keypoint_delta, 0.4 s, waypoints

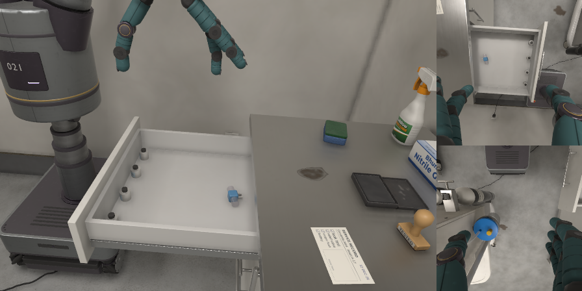R -681 232 462, 0 100 0, 100 0 -6, 202, tips 0 -119 232, 37 116 235, 0 116 235, -37 116 235. L -102 226 699, 2 100 -3, -100 2 0, 195, tips 0 113 232, 37 -165 206, 0 -110 235, -37 -165 206. Camera 614, 3 55 84, 100 -6 0

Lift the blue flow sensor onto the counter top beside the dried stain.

R500500500 L501575507562509430490484522t500487500i500500500m500519500r500500500
